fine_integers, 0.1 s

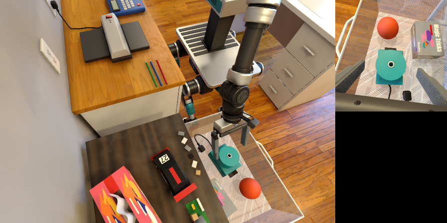R 633 -283 732, 45 3 -89, 7 -100 0, 127. Camera 740 -611 1421, -46 18 -87, 34 94 2
63316,-28292,73220,-30399,-1103,-7235,12745

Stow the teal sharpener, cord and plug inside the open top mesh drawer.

61429,-28336,80126,-30371,-1113,-7151,12745
